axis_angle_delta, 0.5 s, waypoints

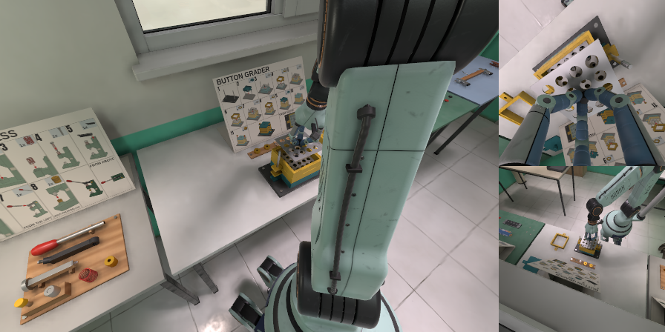R 211 -346 166, 11 -1 -99, 99 7 11, 6, tips 0 -8 145, 11 7 146, -10 6 146. Base. Camera 26 150 631, 41 -50 -77, -77 -63 0

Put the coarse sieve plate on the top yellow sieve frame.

position: -0.1 0.0 -3.5; rotation: -0.46 0.87 -0.18 0.5; gripper: 3.2; thumb: 0.0 2.5 -1.8; index: -3.6 -1.8 -3.2; middle: 3.5 -2.0 -3.2
